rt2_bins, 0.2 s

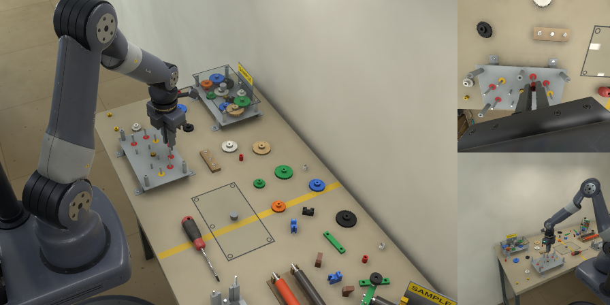R 385 235 919, -1 -1 -100, 35 -94 1, 11. Base. Camera 78 -800 1907, 31 65 -70, 90 -44 -1

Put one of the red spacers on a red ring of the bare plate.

0 128 129 126 128 128 128 254 128 128 128
